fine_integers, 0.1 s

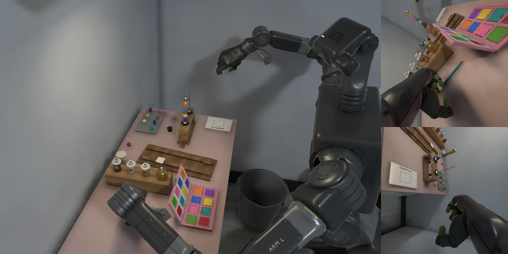R 501 -441 172, 40 -30 -87, 60 80 0, 23, tips 16 21 106, 17 73 107, 6 44 74, -10 40 66, -22 39 60. L 570 280 14, 26 4 -97, -16 99 0, 18, tips 17 -23 107, 17 -69 107, 6 -43 75, -10 -40 66, -22 -39 59. Base. Camera 204 805 824, 27 -75 -60, -93 -36 3
50058,-44104,17193,8345,25027,-2237,2270,1647,2050,10603,1668,7270,10732,608,4369,7391,-968,4042,6609,-2171,3911,5958,56959,27972,1397,-2363,28705,245,1798,1679,-2326,10672,1703,-6935,10749,627,-4312,7459,-1035,-4049,6599,-2177,-3857,5949,0,0,0

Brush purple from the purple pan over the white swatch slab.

50048,-44127,17191,8344,25017,-2238,2291,1628,2080,10604,1642,7345,10709,608,4368,7399,-971,4055,6608,-2080,3860,5978,57128,27828,1513,-2383,28964,251,1637,1650,-2310,10635,1683,-6650,10788,629,-4311,7449,-1044,-4059,6595,-2137,-3856,6013,6,3,0
